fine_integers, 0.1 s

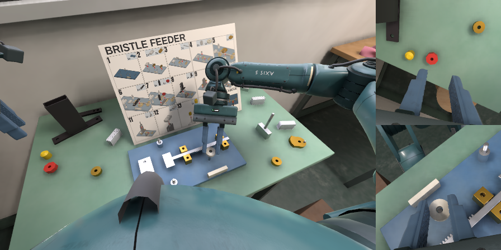R 325 -128 870, -67 23 -71, 33 94 -1, 25. L 399 299 983, 0 0 -100, -90 -43 0, 30. Base. Head -12 50. Camera 105 -16 1257, 63 -13 -77, -21 -98 0
32484,-12849,87016,-3970,-23309,-1537,2475,39935,29864,98324,26556,-16783,-61,2979,0,0,0,-2105,8714

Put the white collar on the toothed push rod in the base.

32484,-12836,85658,-3974,-23318,-1540,27,39936,29859,98324,26555,-16785,-62,2979,-14,-1,1,-2104,8711
